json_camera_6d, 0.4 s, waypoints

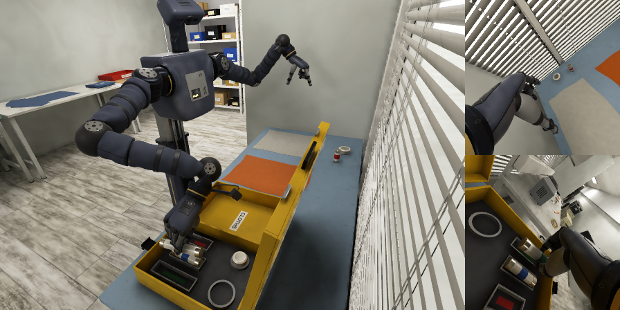R -138 250 632, -23 90 38, -38 28 -88, 13, tips 16 26 124, 15 62 125, 7 45 63, -10 43 56, -22 42 51. L 346 -373 1203, 7 87 48, -84 -21 50, 72, tips 15 12 123, 15 -106 124, 6 -44 75, -10 -40 66, -21 -39 60. Base. Camera 622, -7 -87 -48
{"right": {"position": [-0.138, 0.250, 0.632], "rotation": [0.894, 0.348, -0.281, -0.385, 0.278, -0.880], "gripper": 0.013, "thumb": [0.016, 0.026, 0.124], "index": [0.015, 0.062, 0.125], "middle": [0.007, 0.045, 0.063], "ring": [-0.010, 0.043, 0.056], "little": [-0.022, 0.042, 0.051]}, "left": {"position": [0.346, -0.373, 1.203], "rotation": [-0.535, 0.438, -0.722, -0.842, -0.210, 0.497], "gripper": 0.072, "thumb": [0.015, 0.012, 0.123], "index": [0.015, -0.106, 0.124], "middle": [0.006, -0.044, 0.075], "ring": [-0.010, -0.040, 0.066], "little": [-0.021, -0.039, 0.060]}, "base": [0.000, 0.000, 0.000]}

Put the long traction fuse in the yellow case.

{"right": {"position": [-0.166, 0.274, 0.609], "rotation": [0.833, 0.420, -0.361, -0.465, 0.178, -0.867], "gripper": 0.000, "thumb": [0.016, 0.042, 0.120], "index": [0.018, 0.047, 0.120], "middle": [0.007, 0.045, 0.063], "ring": [-0.010, 0.043, 0.056], "little": [-0.021, 0.041, 0.051]}, "left": {"position": [0.346, -0.372, 1.204], "rotation": [-0.535, 0.438, -0.722, -0.842, -0.210, 0.497], "gripper": 0.072, "thumb": [0.015, 0.012, 0.123], "index": [0.016, -0.106, 0.124], "middle": [0.006, -0.043, 0.075], "ring": [-0.010, -0.041, 0.066], "little": [-0.021, -0.040, 0.061]}, "base": [0.000, 0.000, 0.000]}
